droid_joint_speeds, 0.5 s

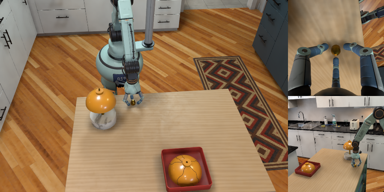R joints 1 19 125 1 27 -120, 376 -5 22, 1 1 -100, -47 88 0, 46, tips 0 -31 146, 27 15 146, -27 15 146. Torso joints 278. Base. Camera 1434 -214 1115, -69 18 -70, 24 97 1

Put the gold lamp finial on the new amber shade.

[0.00, 0.02, 0.00, 0.00, -0.02, 0.00, 0.76, 0.000, 0.010, 0.003, -0.008, -0.005, 0.002, 0.008, -0.004, 0.002, 0.000, 0.000, 0.000, 0.000]
